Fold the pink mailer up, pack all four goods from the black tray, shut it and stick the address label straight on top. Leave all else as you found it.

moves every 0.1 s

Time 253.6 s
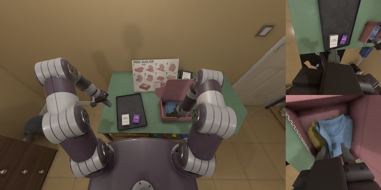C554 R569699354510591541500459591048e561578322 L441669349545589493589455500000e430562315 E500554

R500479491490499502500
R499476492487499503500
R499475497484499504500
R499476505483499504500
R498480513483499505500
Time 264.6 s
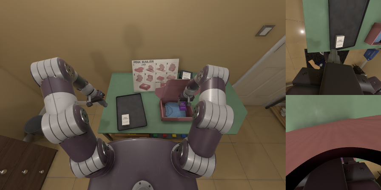C554 R579691364499600500600501500048e567577326 L433669349538592493593462500000e427561314 E500554

hold
hold
hold
R500500499
hold
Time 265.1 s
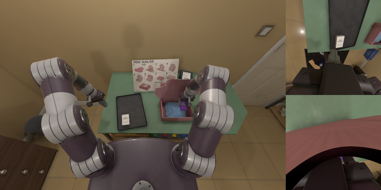C554 R580691364500600500600500500048e567577326 L433669349538592493593462500000e428561314 E500554

R499500499
hold
hold
hold
R501510499
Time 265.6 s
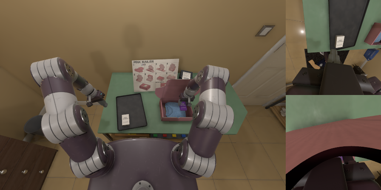C554 R580692364500600500600500500048e567577326 L433669349538592493593462500000e428561314 E500554

R501520499
R502522499
R501519499
R501515498
R500511498
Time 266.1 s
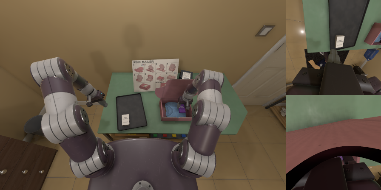C554 R580703364500600500600500500048e568585329 L433669349538592493593462500000e428561314 E500554

R500505499
hold
hold
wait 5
R500498500500500501519
R500495500
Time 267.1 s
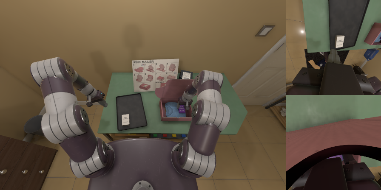C554 R580703364500600500600500500066e569587329 L433669349538592493593462500000e428561314 E500554

R500477499
R498459498
R487459497500499500500
R474470495
R460483494499498500500
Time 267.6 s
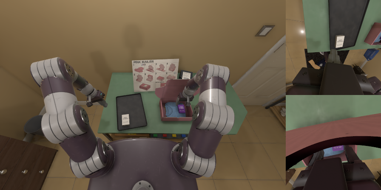C554 R575688363500600501600500501067e564574325 L433669349538592493593462500000e428561314 E500554

R451492493
R447496492500498500500
R446496490
R446496490500499500500
R447496491499498501500
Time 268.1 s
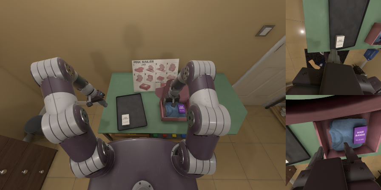C554 R551685360500600501600500503067e547568323 L433669349538592493593462500000e428561314 E500554

R447497491
R447497491500498501500
R446498490
R447499490500498501500
R448503488500498501500
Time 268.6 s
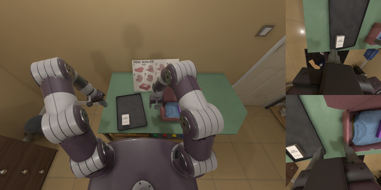C554 R520684355501600500600499506067e530567320 L433669349538592493593462500000e428561314 E500554

R449508485500498501500
R449510484500498501500
R449511484500498501500
R450511483500498501500
R450511483500498501500
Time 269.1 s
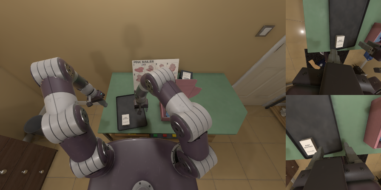C554 R493689347501600500600499510067e512573316 L433669349538592493593462500000e428561314 E500554

R450511484500498501500
R450511484500498501500
R450511483
R453510485500498501500
R470506490
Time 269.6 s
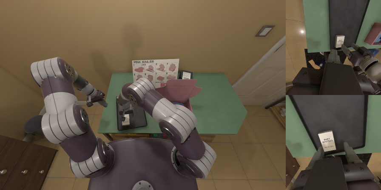C554 R467695340501600500599499513067e496582311 L434669349538592493593462500000e428561314 E500554

R489502495
R499500498
R501499499
hold
hold
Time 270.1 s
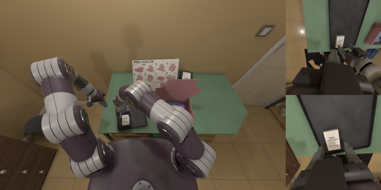C554 R463696339500600500599500513067e495583310 L434669349538592493593462500000e428561314 E500554

R499514499500501501507
R499528499500502501500
R500529499500502500500
R500523499
R500520499
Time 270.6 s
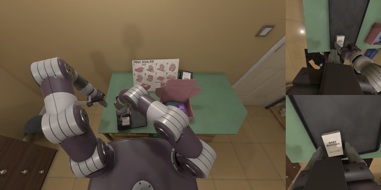C554 R463707338500600499599500511074e492593312 L434669349538592493593462500000e428561314 E500554

R501518499
R501511499
hold
hold
hold
hold
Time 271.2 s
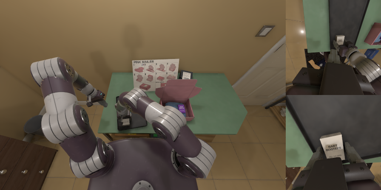C554 R463712338500600500599500511074e492597312 L434669349538592493593462500000e428561314 E500554

R501499500500500500478
R501500500
hold
hold
hold
R503478499500500500495
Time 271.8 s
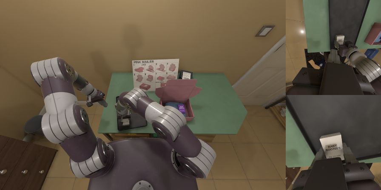C554 R463712339500600500599500511056e492597313 L434669349538592493593462500000e428561314 E500554

R506459500
R516457503
R529468506500501500500
R541478510500502500500
R548485512
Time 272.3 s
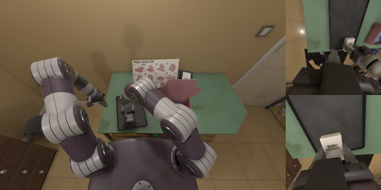C554 R474695341499600500600501510056e501580313 L434669349538592493593462500000e428561315 E500554

R551488513500501499500
R553488512500502499500
R553488512500502499500
R552488512500502499500
R552489513500502499500
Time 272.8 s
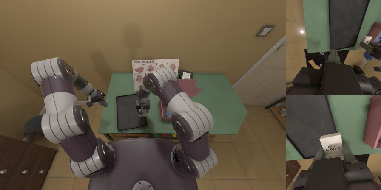C554 R501690348499600500600501507056e517572318 L433669349538592493593462500000e428561314 E500554

R553491513500502499500
R553495513500502499500
R552497514501502499500
R553499514500503499500
R553500513500503499500
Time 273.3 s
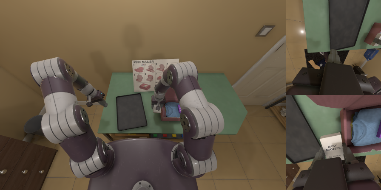C554 R528687356499600500600501503056e535569322 L433669349538592493593462500000e428561314 E500554

R553502512
R552504509501502500500
R553508505
R550511502
R532507500
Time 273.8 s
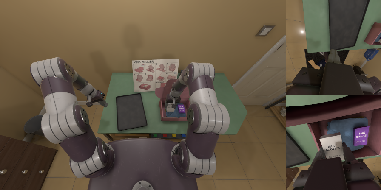C554 R553690360498600500600502500056e553573325 L433669349538592493593462500000e428561314 E500554

R512502500
hold
hold
R500499499
hold
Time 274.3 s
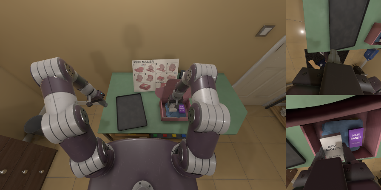C554 R558692360499600500600501500056e554574326 L433669349538592493593462500000e428561314 E500554

R500505499
R499514499
R499521499
R499521500
R499517499
